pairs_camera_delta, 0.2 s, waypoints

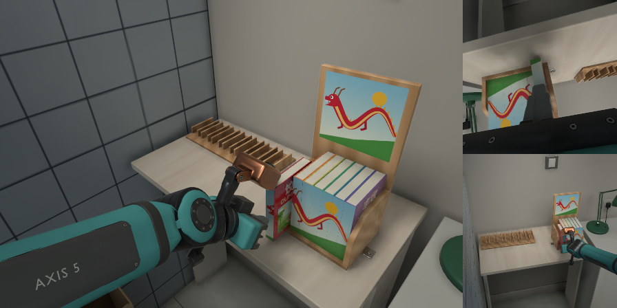R 61 137 627, 60 18 78, -69 -36 62, 0. Base. Camera 1350, -6 -83 -55

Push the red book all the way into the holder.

position x=+28 y=-16 z=+21 rotation rx=+0.2 ry=+0.2 rz=-0.3 | base forward=+0 left=+0 turn_left=+0.0
